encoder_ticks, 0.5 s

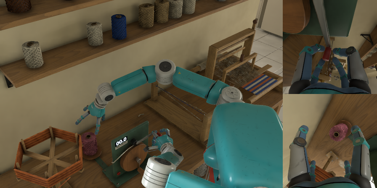R joints 93 49 -98 62 -88 56 87, 682 -315 240, 44 -6 -90, -53 78 -31, 126, tips 0 -73 123, 73 0 123, 0 73 123, -73 0 123. L joints 101 2 -108 96 -21 -42 -5, 340 -261 227, 29 -92 -25, 73 4 69, 33, tips 0 19 120, 26 0 123, 0 -28 123, -18 0 120. Torso joints 505. Camera 344 786 1239, 6 -80 -59, -100 -8 1
3101,2604,936,2749,1047,2686,3041,126,0,-73,123,73,0,123,0,73,123,-73,0,123,3194,2074,821,3143,1806,1575,1997,33,0,19,120,26,0,123,0,-28,123,-18,0,120,505

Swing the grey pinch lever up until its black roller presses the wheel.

3099,2604,935,2749,1046,2684,3041,126,0,-73,123,72,0,123,0,73,123,-73,0,123,3205,2136,802,3295,1807,1486,1975,43,0,28,123,29,0,123,0,-28,123,-28,0,123,507
